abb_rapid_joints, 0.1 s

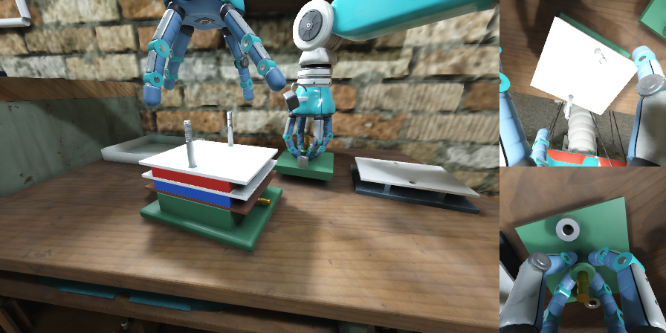R joints 99 21 -82 58 97 -84 39, 568 -33 48, 0 0 -100, 96 29 0, 22, tips 0 -18 123, 18 0 123, 0 18 123, -18 0 123. L joints 101 49 -68 109 -76 95 54, 414 109 164, -1 0 -100, 87 -49 -1, 126, tips 0 73 123, 96 0 108, 0 -73 123, -96 0 109. Torso joints 266. Base. Head 10 22. Camera 172 16 169, 91 16 -38, 18 -98 0
T_ROB_R: MoveAbsJ [99.3,21.3,-82.4,57.7,97.1,-83.8,38.8], vmax, fine, tool0;
T_ROB_R: g_MoveTo 22.1;
T_ROB_R: Set_thumb [0.0,-17.7,123.3];
T_ROB_R: Set_index [17.8,0.0,122.9];
T_ROB_R: Set_middle [0.0,17.8,123.3];
T_ROB_R: Set_ring [-18.0,0.0,123.3];
T_ROB_L: MoveAbsJ [100.8,48.5,-67.5,109.4,-76.0,95.1,54.3], vmax, fine, tool0;
T_ROB_L: g_MoveTo 126.1;
T_ROB_L: Set_thumb [0.0,72.7,123.2];
T_ROB_L: Set_index [96.2,0.0,108.1];
T_ROB_L: Set_middle [0.0,-72.6,123.2];
T_ROB_L: Set_ring [-96.1,0.0,108.6];
Set_torso [265.6];
Set_base [0.0,0.0,0.0];
Set_head [10.1,22.0];

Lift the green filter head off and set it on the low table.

T_ROB_R: MoveAbsJ [97.8,20.6,-83.3,57.4,96.4,-82.1,38.8], vmax, fine, tool0;
T_ROB_R: g_MoveTo 7.5;
T_ROB_R: Set_thumb [0.0,-10.2,120.3];
T_ROB_R: Set_index [7.8,-0.5,117.9];
T_ROB_R: Set_middle [0.0,6.8,118.3];
T_ROB_R: Set_ring [-7.0,-0.5,118.3];
T_ROB_L: MoveAbsJ [100.5,48.4,-67.6,109.5,-76.1,94.8,54.4], vmax, fine, tool0;
T_ROB_L: Set_thumb [0.0,72.5,123.1];
T_ROB_L: Set_index [96.2,0.0,108.0];
T_ROB_L: Set_middle [0.0,-72.5,123.2];
T_ROB_L: Set_ring [-96.1,0.0,108.7];
Set_torso [267.1];
